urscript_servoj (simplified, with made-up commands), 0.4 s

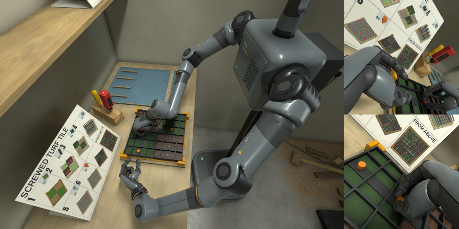R joints 46 23 -76 82 13 -65 83, 585 27 918, 0 0 -100, 100 1 0, 3, tips 17 35 123, 24 56 124, 6 54 124, -14 43 56. L joints 40 44 -83 40 17 61 137, 611 214 969, -17 -97 -15, -97 14 19, 11, tips 17 -27 123, 25 -65 125, 6 -44 75, -13 -40 67. Torso joints 827. Base. Camera 448 561 1726, -3 -63 -77, -100 5 0
right: servoj([0.8043, 0.3967, -1.3340, 1.4240, 0.2340, -1.1318, 1.4528])
right: rq_move(246)
right: set_thumb([0.017, 0.035, 0.123])
right: set_index([0.024, 0.056, 0.124])
right: set_middle([0.006, 0.054, 0.124])
right: set_ring([-0.014, 0.043, 0.056])
left: servoj([0.6986, 0.7705, -1.4549, 0.7034, 0.2954, 1.0600, 2.3914])
left: rq_move(226)
left: set_thumb([0.017, -0.027, 0.123])
left: set_index([0.025, -0.065, 0.125])
left: set_middle([0.006, -0.044, 0.075])
left: set_ring([-0.013, -0.040, 0.067])
set_torso([0.827])
set_base([0.000, 0.000, 0.0000])

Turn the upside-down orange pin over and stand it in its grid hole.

right: servoj([0.7985, 0.3876, -1.3401, 1.4030, 0.2276, -1.1177, 1.4563])
right: rq_move(255)
right: set_thumb([0.019, 0.059, 0.113])
right: set_index([0.023, 0.046, 0.120])
right: set_middle([0.006, 0.041, 0.117])
right: set_ring([-0.013, 0.043, 0.056])
left: servoj([0.7011, 0.7641, -1.4583, 0.6912, 0.2969, 1.0651, 2.3941])
left: set_thumb([0.016, -0.026, 0.123])
left: set_index([0.025, -0.066, 0.125])
left: set_middle([0.006, -0.044, 0.074])
set_base([0.000, 0.000, -0.0003])
